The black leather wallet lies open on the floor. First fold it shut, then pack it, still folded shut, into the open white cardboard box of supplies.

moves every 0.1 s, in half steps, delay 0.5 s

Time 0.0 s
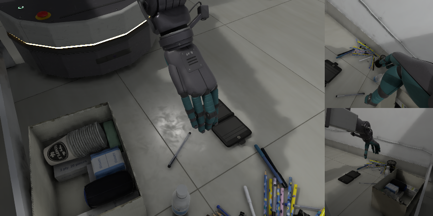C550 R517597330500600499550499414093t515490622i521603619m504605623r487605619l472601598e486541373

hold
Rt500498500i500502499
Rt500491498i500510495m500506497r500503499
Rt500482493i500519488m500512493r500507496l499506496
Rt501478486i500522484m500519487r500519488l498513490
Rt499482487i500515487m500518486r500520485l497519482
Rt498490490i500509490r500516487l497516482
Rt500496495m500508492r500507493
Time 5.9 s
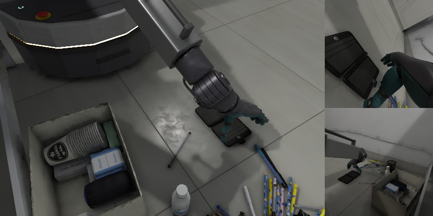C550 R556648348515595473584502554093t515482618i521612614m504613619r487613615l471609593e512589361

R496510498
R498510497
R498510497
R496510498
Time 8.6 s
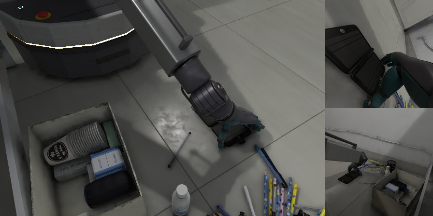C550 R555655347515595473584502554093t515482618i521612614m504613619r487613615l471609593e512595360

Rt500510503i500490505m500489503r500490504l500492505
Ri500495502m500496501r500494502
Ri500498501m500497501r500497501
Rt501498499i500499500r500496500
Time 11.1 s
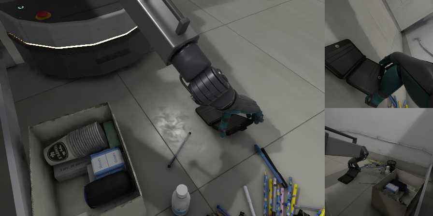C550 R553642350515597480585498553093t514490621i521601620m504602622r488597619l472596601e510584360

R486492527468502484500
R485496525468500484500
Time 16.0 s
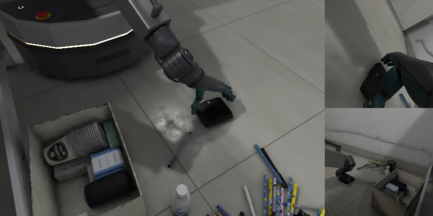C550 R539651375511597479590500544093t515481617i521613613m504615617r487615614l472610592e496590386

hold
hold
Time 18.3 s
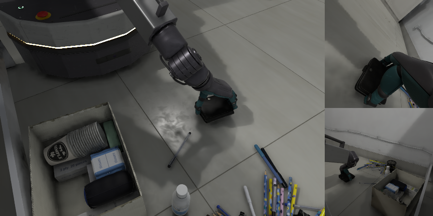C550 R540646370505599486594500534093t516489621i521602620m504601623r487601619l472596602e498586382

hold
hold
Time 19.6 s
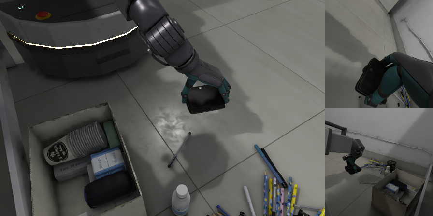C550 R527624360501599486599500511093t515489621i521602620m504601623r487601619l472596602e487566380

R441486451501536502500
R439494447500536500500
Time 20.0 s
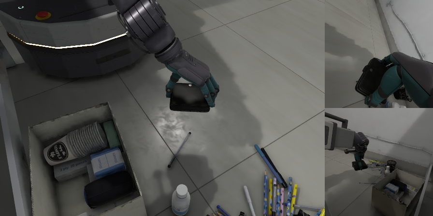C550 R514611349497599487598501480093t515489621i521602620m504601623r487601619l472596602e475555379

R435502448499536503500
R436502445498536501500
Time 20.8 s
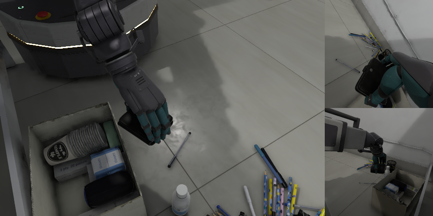C550 R486610326490599491572501431093t515489621i521602620m504601623r487601619l472596602e459553370

R449502456498530501500
R463500468499522503500
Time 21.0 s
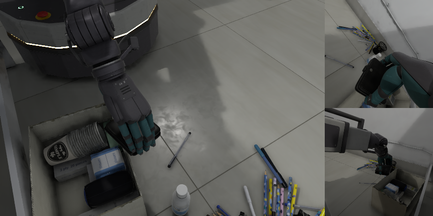C550 R479610320489599493562501421093t516489621i521602620m504601623r487601619l472596602e456553367

R475500480499514503500
hold
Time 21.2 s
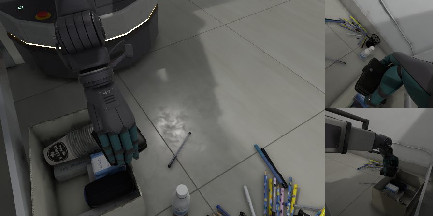C550 R471610314488599495550502413093t516489621i521602620m504601623r487601619l472596602e453554363

R498502497
Rt497512501
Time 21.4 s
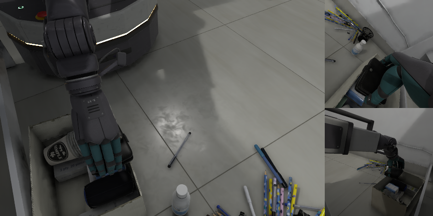C550 R466610309488599496540501408093t516489621i521602620m504601623r487601619l472596602e451554359

hold
R501502502
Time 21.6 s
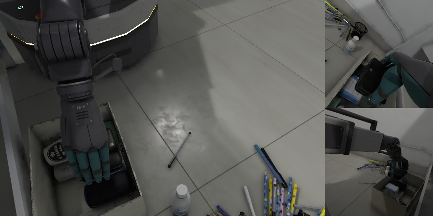C550 R463610307487599497535501406093t516489621i521602620m504601623r487601619l472596602e450554358

R501508502
R501516502500502500500
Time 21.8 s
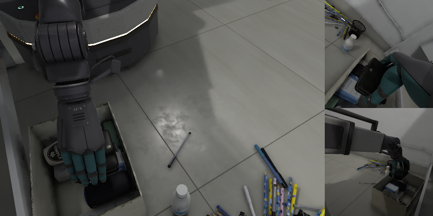C550 R462610307487599496534501406093t516489621i521602620m504601623r487601619l472596602e450554357

R503530501
R504544502
R502552503
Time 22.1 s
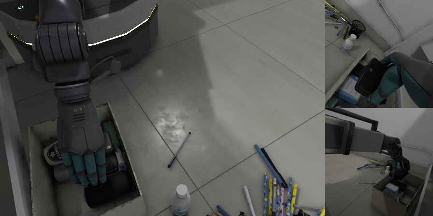C550 R462610307486599496534501406093t516489621i521602620m504601623r487601619l472596602e450554357

R501554502500502500500
R500548500
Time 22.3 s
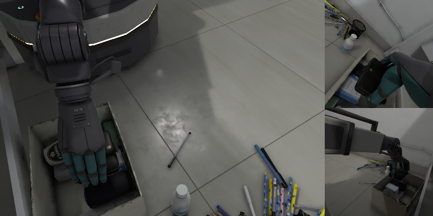C550 R462612307486599496534501406093t516489621i521602620m504601623r487601619l472596602e450556358

R500536500
R500526500
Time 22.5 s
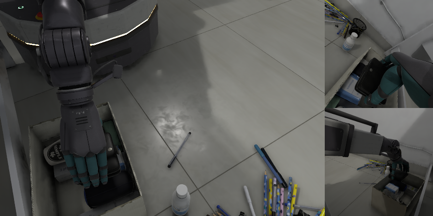C550 R462614307486599496533501406093t516489621i521602620m504601623r487601619l472596602e451557358

R500518500
R500512500
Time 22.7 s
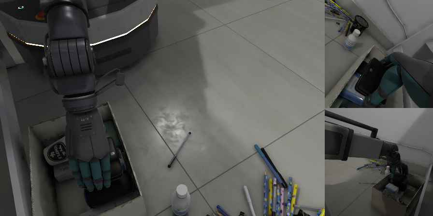C550 R463621307486599497533501406093t516489621i521602620m504601623r487601619l472596602e451565358

R500508500t496512501i500492502r500493502
hold
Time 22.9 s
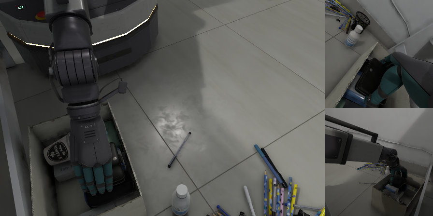C550 R463625307486599497532501405093t516489621i521602620m504601623r487601619l472596602e451567357

hold
R500500500500500500500r501495501
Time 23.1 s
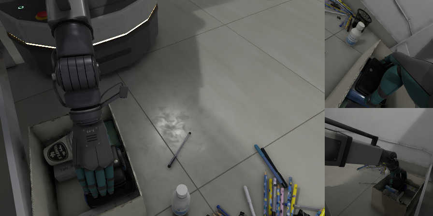C550 R463629307486599497532501405093t516489621i521602620m504601623r487601619l472596602e451570357

hold
hold
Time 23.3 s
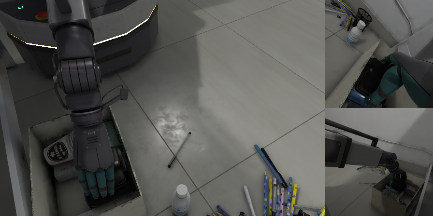C550 R463630307486599496532501405093t516489621i521602620m504601623r487601619l472596602e451571357

hold
R500500500
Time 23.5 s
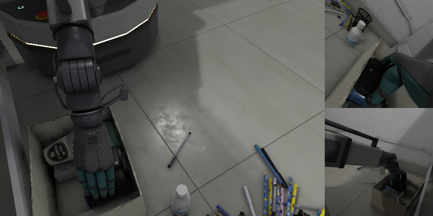C550 R463630307486599496532501405093t515489621i521602620m504601623r487601620l472596602e451571357

hold
hold
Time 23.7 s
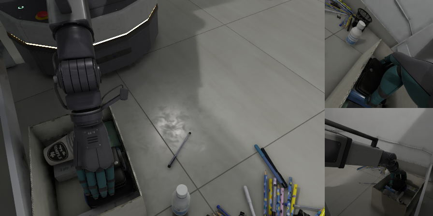C550 R463630307487599496532500405093t515489621i521602620m504601623r487601620l472596602e451571358

hold
Rt498512501
R500502500t499506501i500496501m500496500r500497501
R500504500t500499500i500501500m500501500r500501500
R500504500l500501500
R500504500t500499499m500501500r500501500
Ri500501500m500501500r500501500l500502499
Rt500499498m500502500r500502500
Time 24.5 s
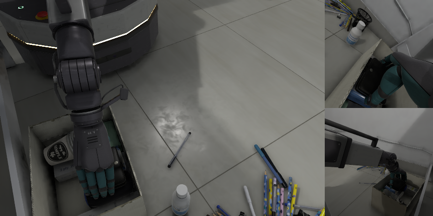C550 R463630307487599496532500405093t515489621i521602620m504601623r487601620l472596602e451571357

Rt499496497i500507496m500506498r500506498l500504498
Rt499493496i500509494m500509496r500510496l500508495
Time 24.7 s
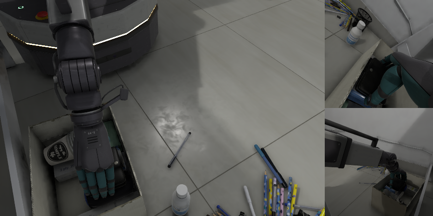C550 R463630307487599496532500405093t515487621i521603619m504602623r487602619l472596602e451571357

Rt497494497i500507495
Rt500498499i500502498l501505497
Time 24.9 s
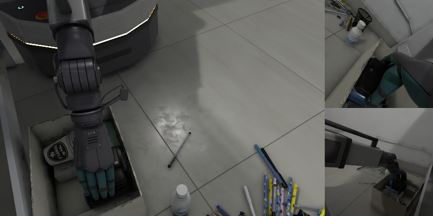C550 R463630307487599496532500405093t515486620i521604619m504603623r487603619l472597601e451571358

Rt501502501i500499500l500504497
Rt504503501l500504497
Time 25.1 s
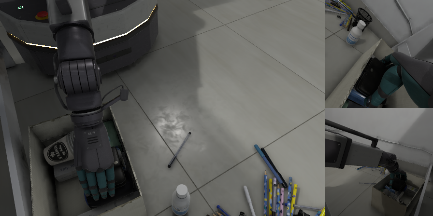C550 R463630307486599496532501405093t515485619i521606618m504605622r487605619l472598600e451571357

Rt501502501i500499501
hold
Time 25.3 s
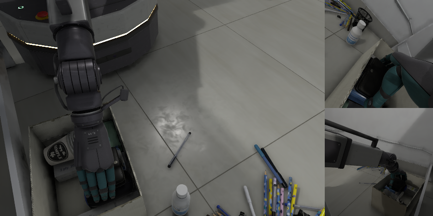C550 R463630307486599496532501405093t514481617i521611615m504610620r487610617l472603598e451571357

hold
R500498500
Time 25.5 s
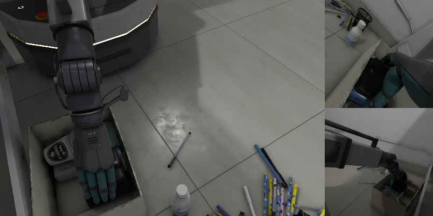C550 R463630307486599496532501405093t514480617i521612614m504612619r487613616l472605596e451571357

R500496500
R500492500
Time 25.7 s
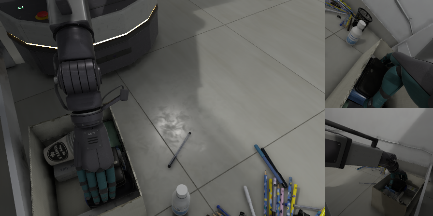C550 R463630307486599496532501405093t516482617i521611614m504612619r487613616l472608594e451571357

R500482500
R500470500
R500454500
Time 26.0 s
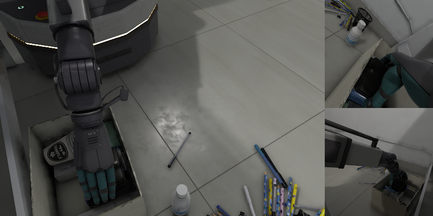C550 R463630307486599496532501405093t515482618i521611615m504612619r487613616l472609593e451571357

R500438500
R499428503
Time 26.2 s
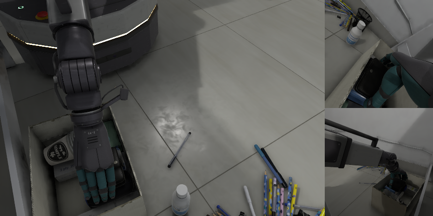C550 R463629307486599496532501405093t515482618i521611615m504612619r487613616l472609593e451570357

R498420508
R495420519
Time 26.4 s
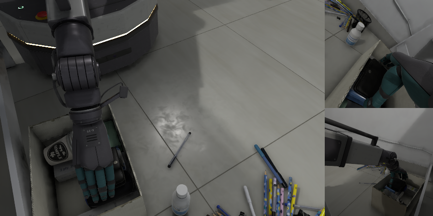C550 R463626307486599496532501405093t515482618i521611615m504612619r487613616l472609593e451568358

R493424532
R492434537
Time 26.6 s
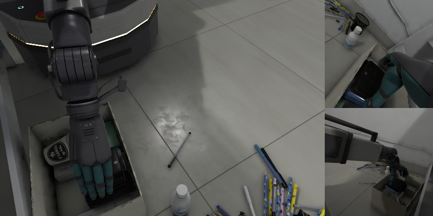C550 R463621308486599496532501405093t515482618i521611615m504612619r487613616l472609593e451565358

R491444540
R491458533
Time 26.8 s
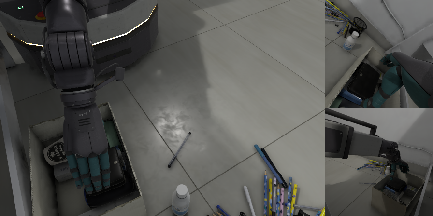C550 R463610308486599496532501405093t515483618i521611615m504612619r487613616l472609593e451554359

R494474522
R497488511
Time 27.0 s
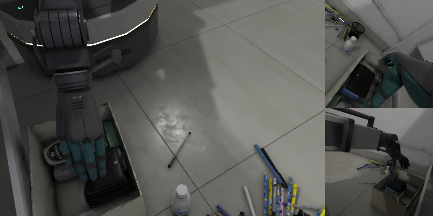C550 R462604311486599496532500405093t515483618i521611615m504612619r487613616l472609593e450551361

hold
R500500500
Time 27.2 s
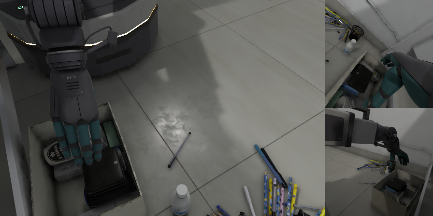C550 R461595316486599496532500405093t515483618i521611615m504612619r487613616l472609593e449541368

hold
hold
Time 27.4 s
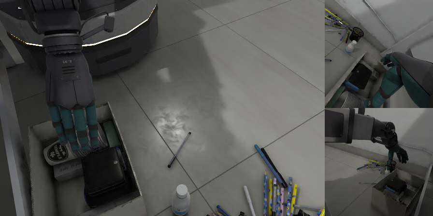C550 R460592319486599496532500405093t515483618i521611615m504612619r487613616l472609593e448539371

hold
hold
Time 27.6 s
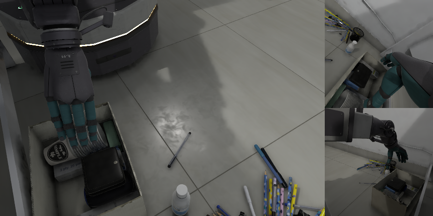C550 R460592320486599496532500405093t515483618i521611615m504612619r487613616l472609593e448538371

hold
hold
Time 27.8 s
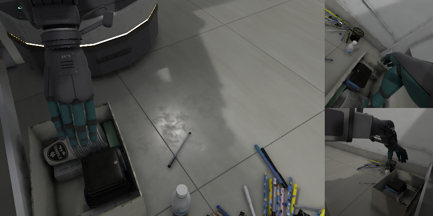C550 R460592320486599496532501405093t515483618i521611615m504612619r487613616l472609593e448538371

hold
hold
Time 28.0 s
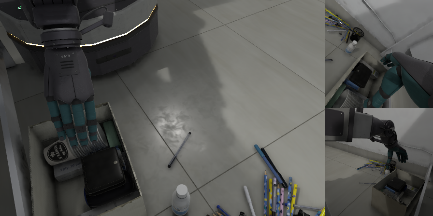C550 R460592320486599496532501405093t515483618i521611615m504612619r487613616l472609593e448538371

hold
hold
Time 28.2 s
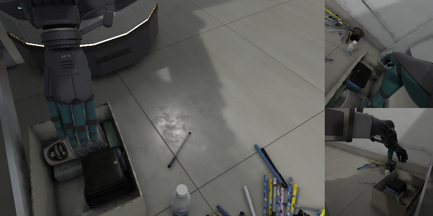C550 R460592320486599496532501405093t515483618i521611615m504612619r487613616l472609593e448538371

hold
hold
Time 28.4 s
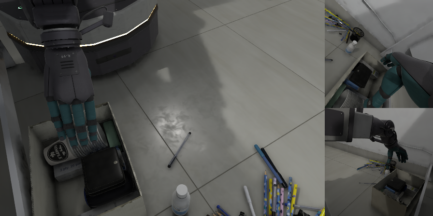C550 R460592320486599496532501405093t515483618i521611615m504612619r487613616l472609593e448538371

done
